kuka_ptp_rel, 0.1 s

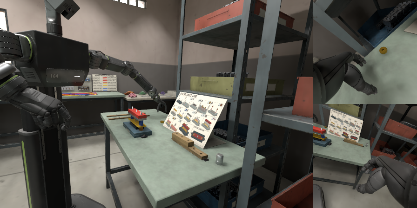R joints 99 82 -115 116 113 -40 -10, 423 -256 231, -21 31 -93, 82 57 0, 40, tips 12 13 105, 20 65 106, 5 66 106, -8 34 55, -17 33 50. L joints 56 86 -106 59 83 -14 47, 333 745 70, 0 0 -100, -61 -80 0, 70, tips 13 2 104, 20 -80 105, 5 -81 106, -8 -34 56, -18 -33 50. Torso joints 828. Base. Camera 842 -499 372, -41 90 -18, 91 42 4

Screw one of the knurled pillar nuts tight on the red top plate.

R: PTP_REL {A1 0.01, A2 0.05, A3 0.00, A4 0.05, A5 -0.03, A6 -0.01, A7 0.01}
R: GRIP(40.2)
L: PTP_REL {A1 0.00, A2 0.05, A3 0.00, A4 0.06, A5 -0.07, A6 0.02, A7 0.06}
SET_base({forward -5.7, left 15.5, turn_left -2.37})
